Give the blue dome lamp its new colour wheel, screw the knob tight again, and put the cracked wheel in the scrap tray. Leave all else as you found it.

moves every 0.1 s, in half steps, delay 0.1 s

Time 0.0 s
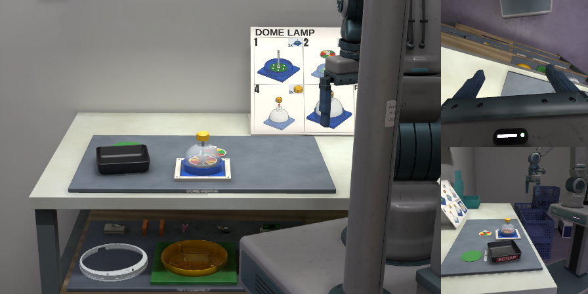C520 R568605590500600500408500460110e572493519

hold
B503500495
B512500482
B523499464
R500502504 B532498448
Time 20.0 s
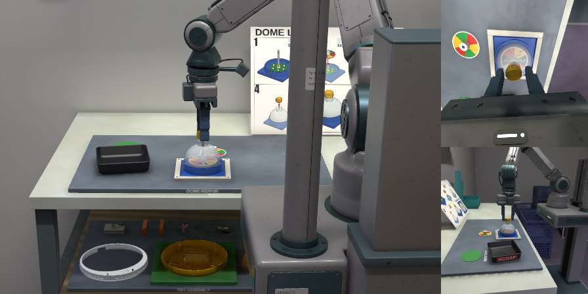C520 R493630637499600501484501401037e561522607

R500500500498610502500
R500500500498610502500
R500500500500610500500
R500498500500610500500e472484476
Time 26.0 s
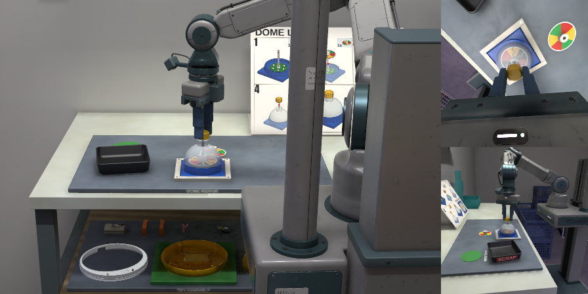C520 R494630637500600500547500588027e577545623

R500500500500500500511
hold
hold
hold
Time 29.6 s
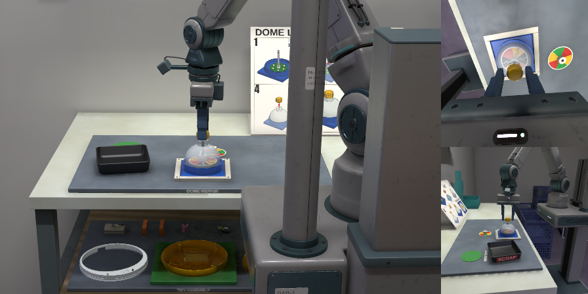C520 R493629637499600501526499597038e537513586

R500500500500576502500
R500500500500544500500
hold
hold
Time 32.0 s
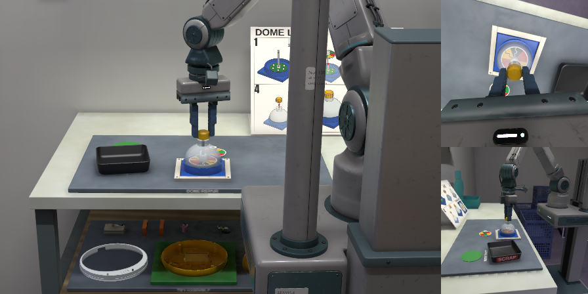C520 R493629637499600501413500450027e553517599

R500500498500390500500
R500500498500390500500
R500502500500390500500e532522529
R500502500500390500500
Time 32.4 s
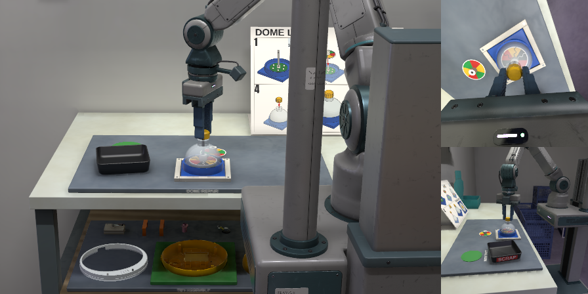C520 R493629637500600501479501402027e559520605

R500500500500390500500
R502500500500390500500
R502500500500390500500e532530531
R500500500500390500500
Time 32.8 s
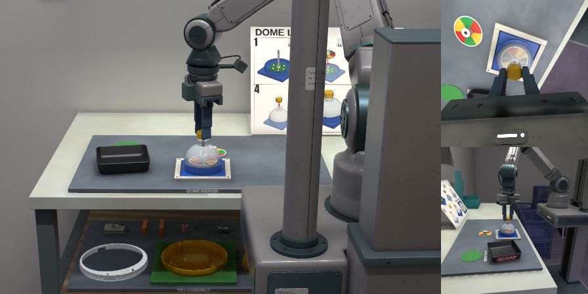C520 R494629637500600500559501419027e566526611

R500500500500390500500
R500500500500390500500
R500500500500390500500e528534524
R502500500500390500500
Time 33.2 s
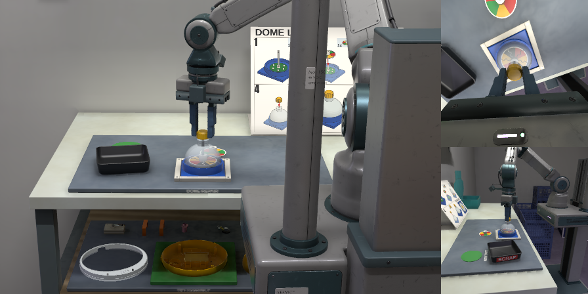C520 R494629637500600500599500489027e571533616

R500500500500390500500
R500500500500388500500e522536522
R500500500500392500500
R500500500500406500500
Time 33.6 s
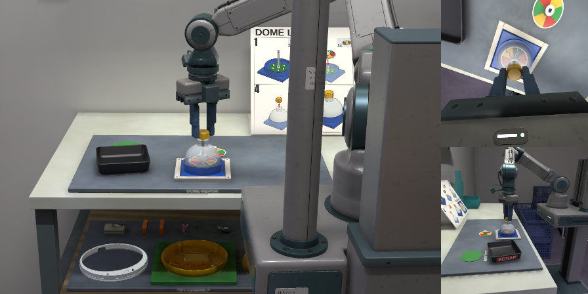C520 R494629637500600500575500566027e575541621

R500498500500424500500e513526513
R500496500500454500500
R500494500
R500492500
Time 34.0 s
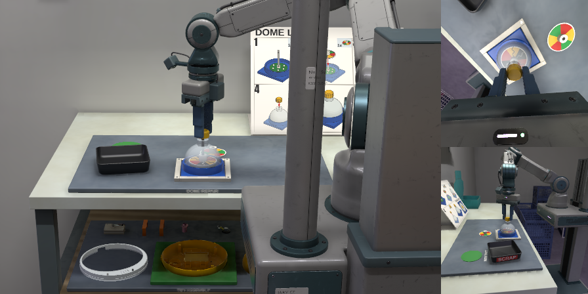C520 R494628637500600500546500589027e577544623

R500492500
hold
hold
hold
R500484502500510500500
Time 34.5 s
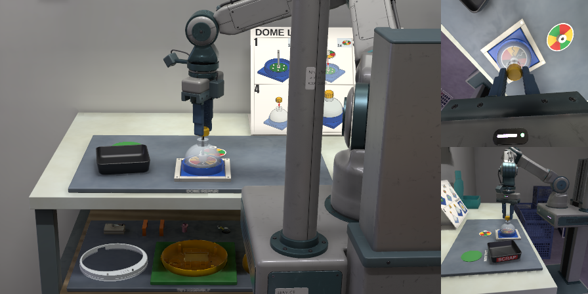C520 R494627637500600500547500589027e577543622

R495468508500520500500
R484466527500530500500
R470476550500536500500
R460496571500538500500
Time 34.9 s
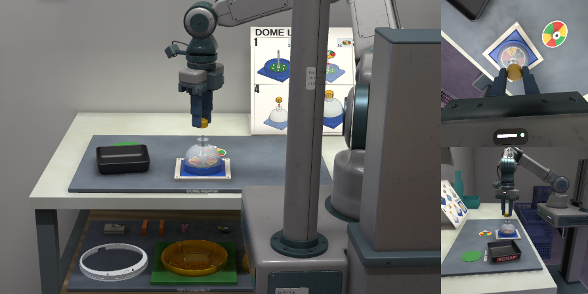C520 R491622642500600500561500579027e573541621

R455518581500536500500e444542521
R458546573502538500500
R465570561502538500500
R474584542502538502500
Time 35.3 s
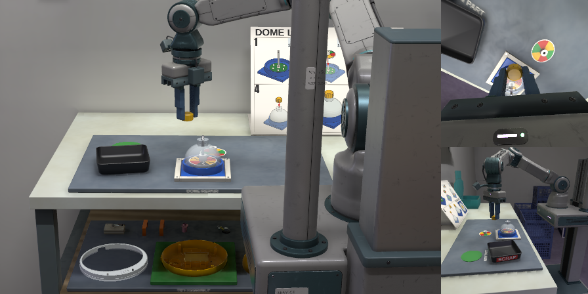C520 R482628657500600500581500558027e561551626

R484590527502538502500
R493578513502538500500
R498558504500536500500e489528507
R500536500500530500500e498520506
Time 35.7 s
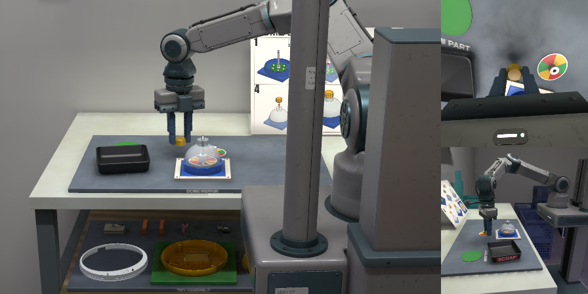C520 R479647662500600500595500530027e555560628

R502522500500524500500
R500510498500514500500
R500504498
hold
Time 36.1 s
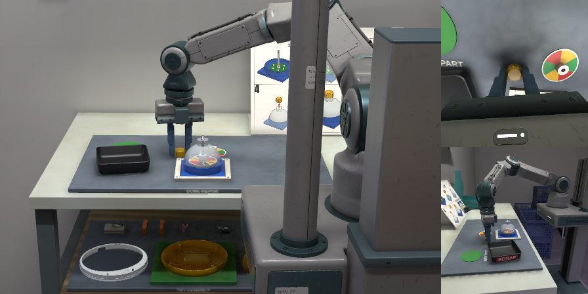C520 R479650662500600500598500519027e555561628

hold
R500500500500500500515
hold
hold
hold
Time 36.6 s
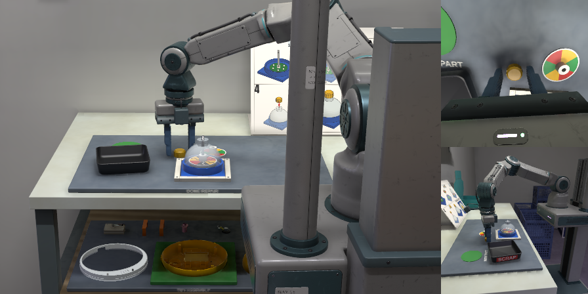C520 R479650662500600500598500519042e555561628

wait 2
R500484500
R502464498
R504440494
R509422487
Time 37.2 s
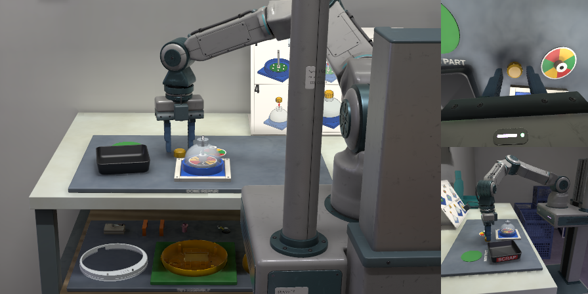C520 R479645662500600500598500519042e556557627

R519418469
R528428450e544440478
R537446435e552444476
R544468425
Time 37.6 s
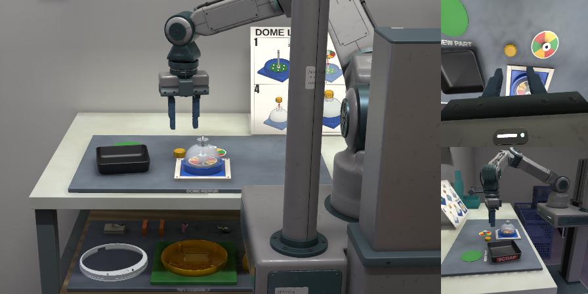C520 R485627652500600500598500519042e565543622

R544490425
R538508433
R526528456
R514540477
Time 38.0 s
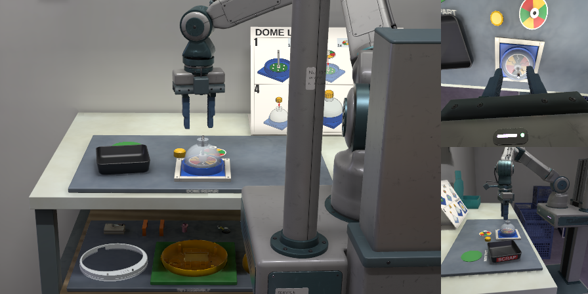C520 R493627639500600501598500519042e572536618

R505536492
R500524498
R500512500
hold
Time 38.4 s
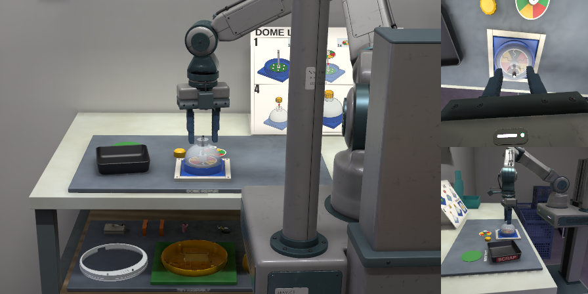C520 R494634638500600500598500519042e572538619

hold
hold
R500500500500500500460
R500500500500500500460
R500500500500500500465
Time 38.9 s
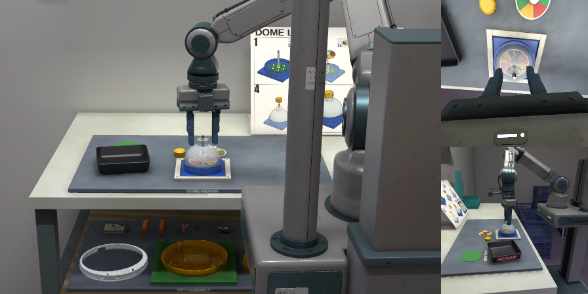C520 R494634638500600500598500519025e572538620

hold
R500490500
R500474500e508492495
R502452500e513482489
